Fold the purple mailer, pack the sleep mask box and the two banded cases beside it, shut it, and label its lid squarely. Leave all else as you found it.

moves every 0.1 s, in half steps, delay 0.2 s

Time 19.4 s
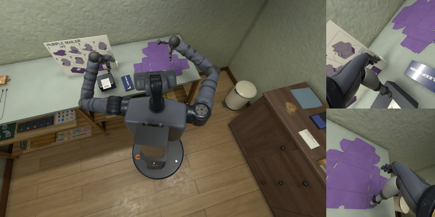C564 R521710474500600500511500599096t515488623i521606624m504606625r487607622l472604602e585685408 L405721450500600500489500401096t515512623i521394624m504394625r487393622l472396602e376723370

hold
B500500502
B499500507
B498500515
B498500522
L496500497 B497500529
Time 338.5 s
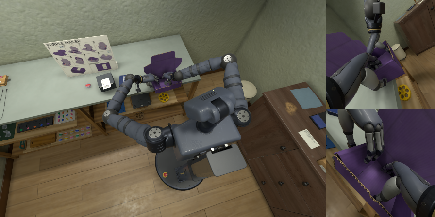C564 R515749433499600502441498581093t515493624i521601625m504601625r488602622l472601604e600662409 L490743424536592515414539467036t515477624i521426625m504426625r487427622l472428609e427704338

L494508501497500508500t500494499i500506499m500504499l500503500
L492508502497500508500t500493499i500507499m500505499l500503500
Rm500488502 L492506502496500506500t500493499i499507499m500505499l500503500
Rr499500499 L494504501496500506500t500494498i499507499m500505499l500501500
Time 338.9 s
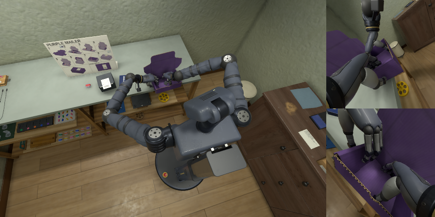C564 R515749433499600502441498581093t515493624i521601625m504601625r488602622l472601604e600662409 L488744424531594513412534466028t515471623i521429625m504428625r487428621l472430609e427703338

L494504501497500508500t501493498i500508499m500505499l500501500
L494504501497500508500t501493498i500508498m500505499l500502500
L494504501495498509500i500509498m500506499r500501500
Rr500502500 L494504501496498506500t500493498i500510497m500507498
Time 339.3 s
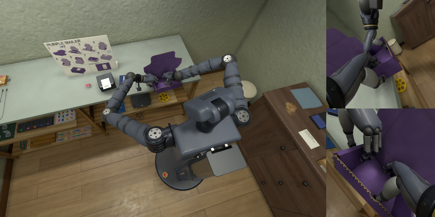C564 R514749433499600502441498581093t515493624i521601625m504601625r487601621l472601604e600662409 L488745423526596511410528466019t516466622i521432625m504431625r487428621l472431609e427701339

L494504501497500504500t500492498i500511498l500503500
Rt500504501 Lt501491497i499511497m500507498r500501500
Lt501491497
Li499511497l501503499
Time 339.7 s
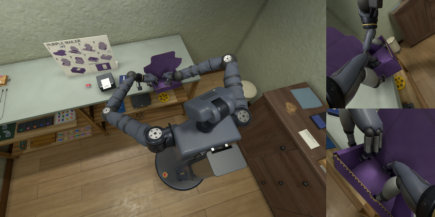C564 R515749433499600502441498581093t515493624i521601625m504602625r487602621l472601604e600662409 L487744423523597509410524465017t516464622i521433625m503432625r487429621l472433610e427699340

Lm501507498r500501500
Rm500488501r500501500 Li500511497
L494506501501500493500t501486495i500514496m501508498r500502500
L493506499506500480500t501485495l500502500
L491506500509498473500t502483493i500515495m500510497r500502500
Rr500502500 L491506500509498473500t502482493i499516495r500502500
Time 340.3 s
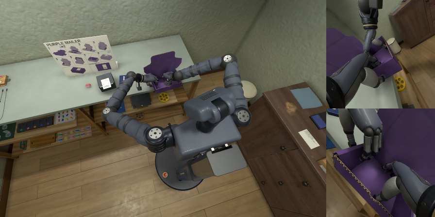C564 R514749433499600502441498581093t515493624i521601625m504601625r487601622l472601604e600662409 L487745423529595511411531466016t515464622i521434625m504433625r487431621l472433609e427702338

Rt500504501 L491504500508498479500t502481493i499517495m500511496r501503500l501504499
Lt502481493
L495500503t503481492i500519494r500504499
Lt503480491m501512495r500505499
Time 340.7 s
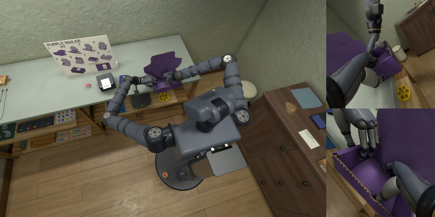C564 R514749433499600502441498581093t515493624i521601625m504601625r487602622l472601604e600662409 L487745423541590516416544468015t515463622i521433626m504432626r488431622l472430609e427706335

Rm500488502
Lt503478491i499520493m501512495
Lt503477490r500505499
L496498500
L496496502t503475489i498521492m500513495r500506498
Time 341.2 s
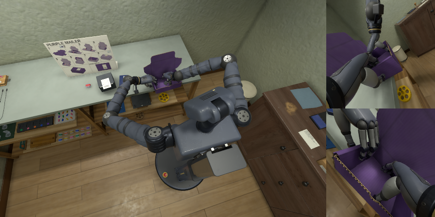C564 R514749433499600502441498581093t515493624i521601625m504601625r487602622l472601604e600662409 L487745423541590516416544468015t516463622i522434626m504433626r487432622l472430609e427706336

L496492502
Rr500501499 L496488502t504472487i499521492m500513495
L496484502t504471486i500520492l501505500
Lt504470485
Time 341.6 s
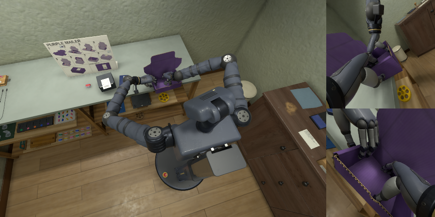C564 R514749433499600502441498581093t515493624i521601625m504601625r487602622l472601604e600662409 L487744423541590516416544468009t515462622i520438624m504437625r487435621l472432609e427706335

Rm500489502 L497484504500498500500t504469484i499517493m501508497r501502500l500505499
L498486505497498508500t504467483m501509497l500506499
Rr500503499 L498488505495498513500t505466481i499519492m500510496r500503500
L501490506494498516500t505465480i499521491m500511495
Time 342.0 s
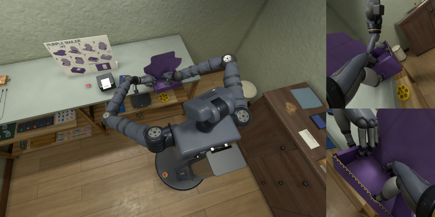C564 R514749433499600502441498581094t515492624i521601625m504601625r488601622l472601604e600662409 L487744423539591515415542467005t516461622i521442624m504440624r488437620l472433609e426706335

Rt501504501 L501492506494498520500
Rr500503500 L503496505491500527500t505464479i497521491m501512495r500504499l500505499
Rm500490502 L504500505489500528500
Rr500503500 L503502505491498522500
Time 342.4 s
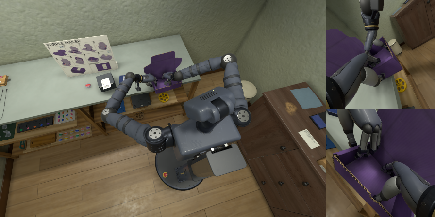C564 R514749433499600502441498581093t515492624i521601625m504601625r488601621l472601604e600662409 L487744423525596510410527465003t517461623i528443624m504441624r487439620l473436609e427701338

L501504506494498516500t505463478i502522490r501503499l501503500
hold
hold
Rm499489501r499502499
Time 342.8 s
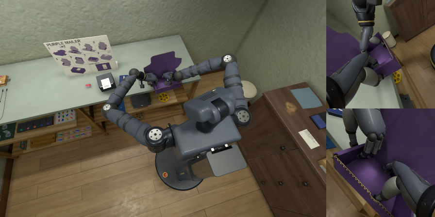C564 R514749433499600502441498581093t515493624i521601625m504601625r488602622l472601604e600662409 L487744423510599505407511464003t516460623i520443625m505442624r488440620l473439608e428695343

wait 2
Rt502504500r500502499 L497510504
L499514503497500504500
Rt502503501m500489502 L500516504494500510500
L503520505491498518500
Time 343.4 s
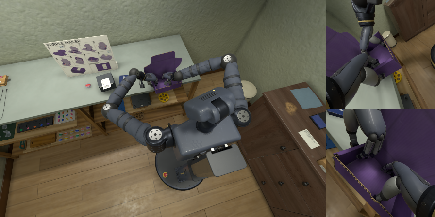C564 R514749433499600502441498581093t514493624i521601625m504601625r487602621l472601604e600662409 L487744423510599505407511464003t517460623i521443625m505442624r488440620l473439609e428695343

L503524505489498523500
Rt503503501 L503526505488500526500
L502528504489500523500
L500530504490500516500t505461476i498522490m500512496r500502500l499500500
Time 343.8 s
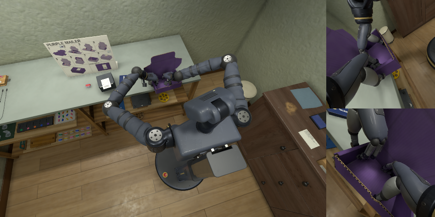C564 R515749433499600502441498581093t515494624i521601625m504602625r488602621l472601604e600662409 L487744423499600501407500463003t517461623i521443624m505442624r488441620l473440609e430692347

R504528498r499501500 L497528504494500510500
Rm500488501 L496528502
hold
Rm500487501
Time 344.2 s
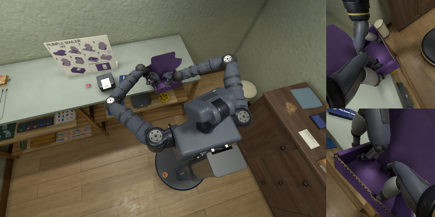C564 R515749433499600502441498581092t515494624i521601625m504602625r488602621l472601604e600662409 L488744423488599497408487464003t517462623i521444624m505443624r488442620l473440608e433688351

Lr500502500l500501500
hold
L496524502497500499500t502476489i499512495m500506498r500501500
L498516501498498496500t500498499i500501500m500501500r500500499l500499500
Rt503502500r500501500 L499512498497498495500t500501500i500499500m500499500r500498500l500498500
Lt500501500i500497500m500497500r500496500l500496500
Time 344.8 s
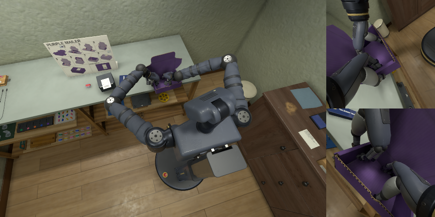C564 R515749433499600502441498581092t515494624i521601625m504601625r487602621l472601604e600662409 L488744423488599497408488464003t517463623i521445624m505444624r488442620l473441608e433688351

Rm500489502 Lt501502500i500496500m500496500r500495500l500495500
Rr500503500 L499504503500500500500t500508500i500492500m500492500r500492501l500493500
Lt499509500i500491501m500492501r500494501
Rm500490502 Lt499506500i500495501m499495501r500497501l500496501
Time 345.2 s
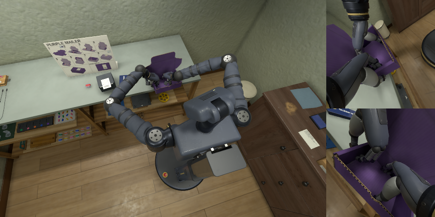C564 R514749433499600502441498581093t515493624i521601625m504600625r488600622l472601604e600662409 L488746423490599496408490463009t516465624i521441624m505441624r488439620l473437608e432689350

Rr499503499
Lt499500501
Lr500499500
Rm499491502r499503498 L499492503502500495500i500499500
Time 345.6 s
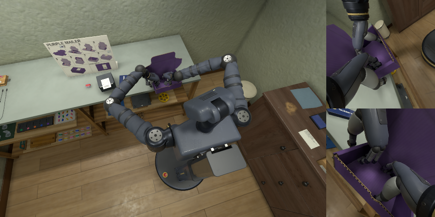C564 R514749433499600502441498581093t515493624i521601625m504600625r488601622l472601604e600662409 L488745423490599497408490463025t516473624i521434625m504433625r488433621l473431609e432689350

L498468501506500484500
L496446500507500481500
L494434501
Rm500492502r500505499 L489442501
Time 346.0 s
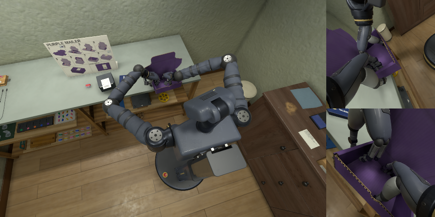C564 R514749433499600502441498581093t515493624i521601625m504600625r487600621l472601604e600662409 L488740423497600500407497463025t515473625i521433625m504433625r488432621l473431609e431689348

L479466492
L476492491
L485514496
Rm500492502r500505499 L495524503
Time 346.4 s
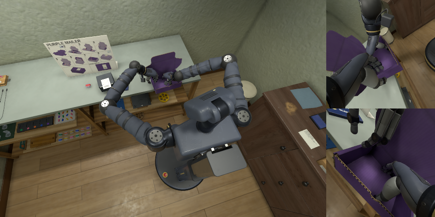C564 R515749433499600502441498581092t515493624i521601625m504601625r488601621l472601604e600662409 L485730421500600501407500463025t515473625i521433625m504433625r488432621l473431609e428686345

L500528504
L500526504
L496528502m500499501
L495532503m500498502
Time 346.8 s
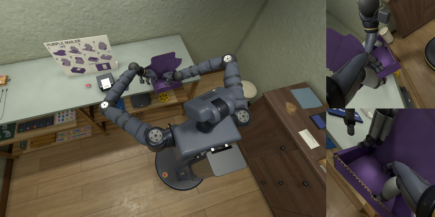C564 R515749433499600502441498581092t515494624i521601625m504601625r488602622l472601604e600662409 L484733421500600501407501463023t515473625i521434625m504435624r488432621l473431609e427687344

Rr499503499 L495532503i500498501m500497502
L495534503m500496503
Li500497502
Li500496502m500495504
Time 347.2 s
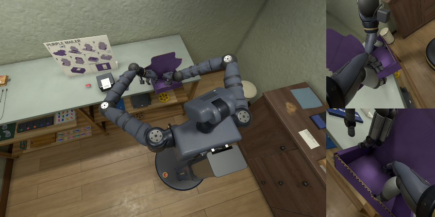C564 R515749433499600502441498581092t515494624i521601625m504601626r488603621l472601604e600662409 L485733421501600502407502463022t515473625i521435624m504436623r488432621l473431609e427688343

Rr499502499 Lm500494504
Li500495502m500493504
Rr499502500 Li499494502m500492504e501498502
Rm499491501 Le501480502
Rr499502500 Li499494501m500492504e500460504
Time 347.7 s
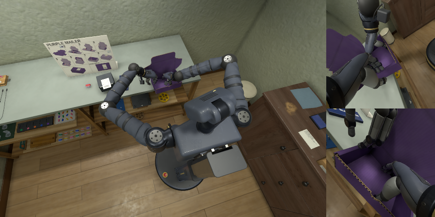C564 R515749432499600502441498581092t515495624i521601625m504601626r488602621l472601604e600662409 L485733421501600502407502463022t515473625i521436625m504436624r488432621l473431609e427688343

Re498512501 L495534503i500494501m500492504e503454505
Rm500492501r499501499 Lm500491505e504458505
Li500494501e508456507
Lm500491505e511456508
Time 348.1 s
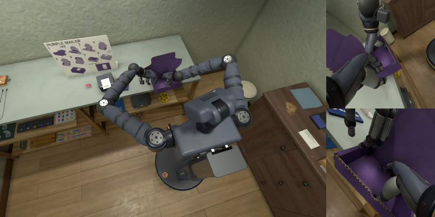C564 R515749432499600502441498581091t515495624i521601625m504602625r487603622l472601604e600662409 L484733421501600503407502463024t515473625i521434625m504435624r488432621l473431609e427680344

Rr500502500 Li500493501m499490505e514456511
Le518456514
Li500501500m499488506e521458517
Rr500501500 Li500504499e522458514
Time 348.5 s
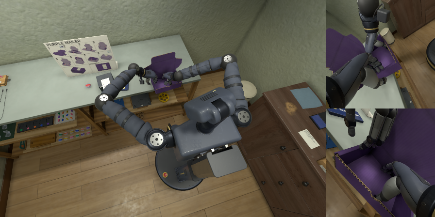C564 R515749432499600502441498581092t515494624i521601625m504601625r487602621l472601604e600662409 L485733421502600503407502463025t515473625i521430626m504436624r488432621l473431609e429669345

Li500505499m499487507e525460515
Lm499486507e526464517
Lm499485507e528466518
Lm499484507e531466518
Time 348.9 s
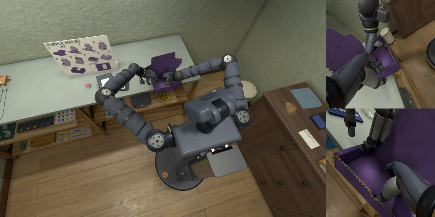C564 R515749432499600502441498581092t515494624i521601625m504601625r487602622l472601604e600662409 L485733421501600503407502463024t515473625i521432626m504436623r488432621l473431609e433659346

Rr500500499 Le532470520
L492524502495500503500t500505500i500495500m499477507r500495500l500494500e527474514
L493494499497496499500t500511500i500488500m499469506r500489500l500489500e503484492
L495472498501494493500i500490500m499467504e476500472
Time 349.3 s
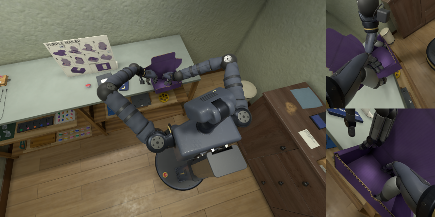C564 R515749432499600502441498581092t515495624i521601625m504601625r488602622l472601604e600662409 L485733421501600503407502463024t515473625i521433625m504436623r488432621l473431609e438650348

Rm500491502 L495470498507488483500i500495500m500489499e451528457
Rm500492502 L493480494513484476500m501509498e438548445
Rr499503500 L492490493516482473500m501516497e439562441
L493492494518482472500m500512497e446566442
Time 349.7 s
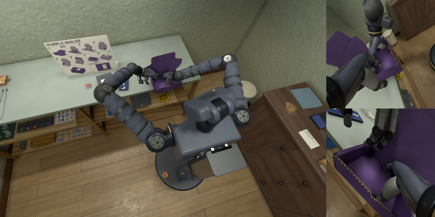C564 R515749433499600502441498581092t515494624i521601625m504601625r488600621l472601604e600662409 L484728420508600505410509458055t515483625i521422626m503405629r488422621l473420610e434651343

L493494494518484472500
Rr499503499 L495494494517484470500
Rm500493502 L495494494517482470500m500501500
L495494494516482473500
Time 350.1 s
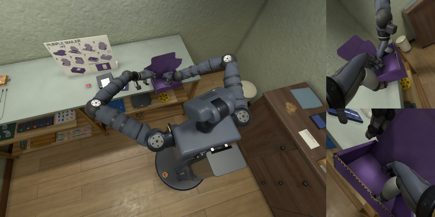C564 R515749433499600502441498581092t515493624i521601625m504600625r488601622l472601604e600662409 L483725418526594521420533450047t515484625i521422626m504421625r488421621l473420609e422664330

Rr499504499 L492494493515482475500
L491498491511478481500
L489502490505470491500
L488504488497466499500
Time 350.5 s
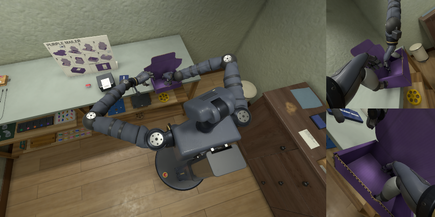C564 R515749433499600502441498581092t515493624i521601625m504600625r488601622l472601604e600662409 L483723417540584536436554446047t515484625i521422626m504422625r488421621l473420609e416675319

Rm500494502r499505499 L487504486495464503500
L486504489495464503500
L486506489495464503500
L486506489495464503500e501470488
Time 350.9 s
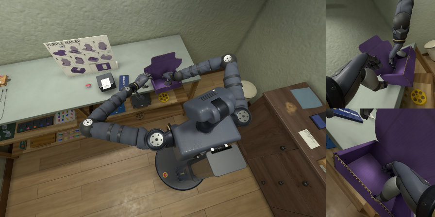C564 R515749433499600502441498581092t515494624i521601625m504601625r487601622l472601604e600662409 L480723414532583546453556432047t515484625i521422626m504422625r488421621l473420609e415673311

L485506487495462503500e499488489
L483508488495462503500
L486506489495464503500
Rm500494502 L485504496491468500500e502496508
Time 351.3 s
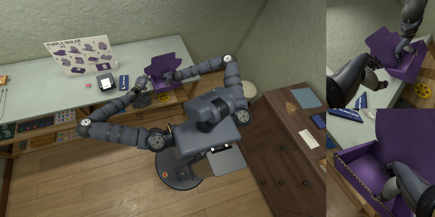C564 R515749433499600502441498581092t515494624i521601625m504601625r487602622l472601604e600662409 L477723410518585550473553420047t515484625i521422626m504422625r488421621l473420609e415667308

L482502518487476491500e502494514
L479498539483482479500e507488523
L478494551481486474500e508486525
L477494553480488472500e508490527
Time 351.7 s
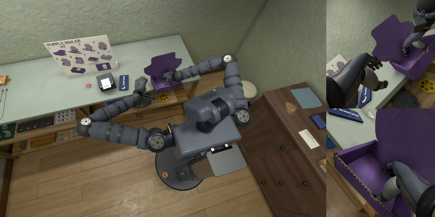C564 R515749433499600502441498581092t515494624i521601625m504601625r487602622l472601604e600662409 L473724409508587548494548413047t515484625i521422626m504422625r488421621l473420609e416666310

L477496553482488471500e506494526
Rr500504499 L476496551482488471500e506498526
L476496551479490470500e511492532
Rm500495502 L477496553479490470500e512492534
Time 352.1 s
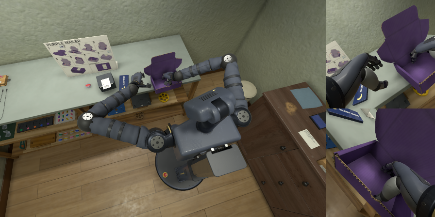C564 R515749433499600502441498581092t515494624i521601625m504601625r487602622l472601604e600662409 L469722419523590537512535407047t515484625i521422626m504422625r488421621l473420609e417664316

L477494553482488471500e510502535
L477496553481486469500e507514534
L476498551481488469500e508520536
L479500545483490473500
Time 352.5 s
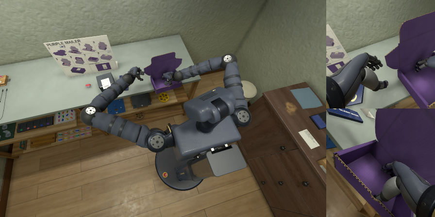C564 R515749433499600502441498581092t515494624i521601625m504601625r488602622l472601604e600662409 L464720431542587525527514405047t515484625i521422626m504422625r488421621l473420609e420664325

L489500528
hold
hold
Rm500495501
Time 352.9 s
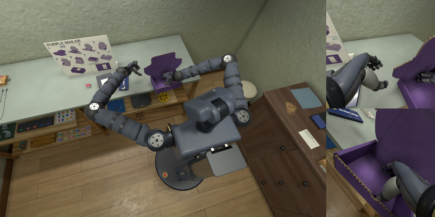C564 R515749433499600502441498581092t515494624i521601625m504601625r488602622l472601604e600662409 L461719437554582520534501406047t515484625i521422626m504422625r488421621l473420609e421666329

hold
L500504504499500498500
Rr499503498 L496506524501500493500
L489506552504500485500
